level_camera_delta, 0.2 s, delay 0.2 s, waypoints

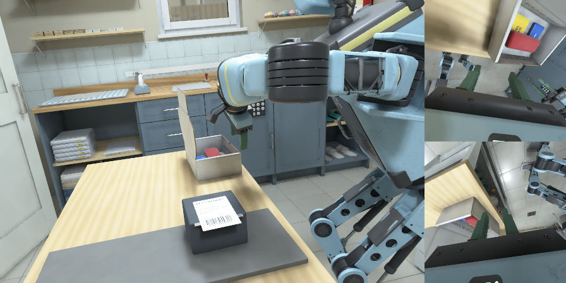R 78 309 1180, -4 89 -45, 100 6 4, 30. L 58 286 894, 4 89 45, -30 -42 85, 62. Base. Camera 1220, -3 31 95, 100 9 0

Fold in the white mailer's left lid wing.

R500501501500500499500 L500500500 B512437565
